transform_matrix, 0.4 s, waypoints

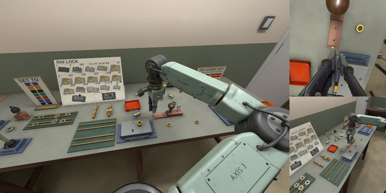R 633 -127 87, 0 -1 -100, -99 -15 0, 8. Base. Camera 241 -14 490, 78 -13 -61, -16 -99 0
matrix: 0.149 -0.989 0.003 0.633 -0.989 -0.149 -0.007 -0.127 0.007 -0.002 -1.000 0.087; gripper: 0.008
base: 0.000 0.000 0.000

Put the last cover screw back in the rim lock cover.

matrix: 0.389 -0.921 -0.001 0.606 -0.921 -0.389 0.004 -0.032 -0.004 0.000 -1.000 0.087; gripper: 0.005
